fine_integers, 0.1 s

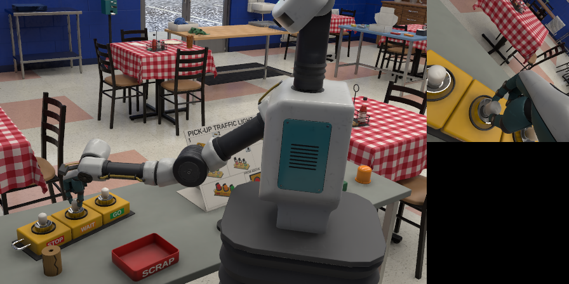R 674 -264 97, 0 0 -100, 87 -50 0, 10, tips 12 29 125, 19 62 126, 7 45 70, -10 42 62, -21 41 56. Base. Camera 20 985 854, 16 -92 -37, -98 -18 4
67431,-26408,9739,27180,15737,74,996,1155,2861,12507,1916,6216,12579,675,4498,6955,-997,4175,6181,-2126,4063,5590,0,0,0

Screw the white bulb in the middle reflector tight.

67414,-26338,9784,27156,15760,87,0,1955,4261,12107,1688,5054,12182,675,4492,6870,-1003,4172,6198,-2087,4067,5588,5,5,3
